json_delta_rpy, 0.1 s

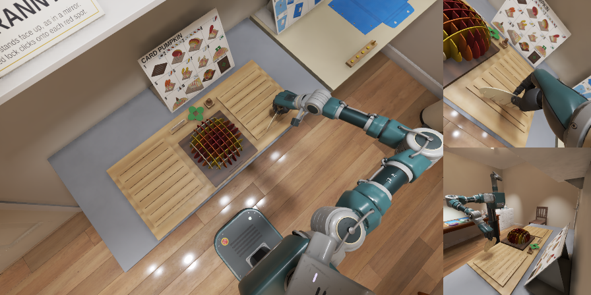R 442 -445 141, 1 0 -100, 98 18 1, 0, tips 15 40 124, 17 53 126, 7 44 67, -10 41 60, -21 41 54. Base. Camera 274 37 1082, 20 -19 -96, -65 -76 1

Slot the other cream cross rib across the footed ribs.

{"arm": {"position": {"x": 2.6, "y": 7.6, "z": 9.2}, "rotation": {"roll": 0.4, "pitch": -0.4, "yaw": 3.7}}}
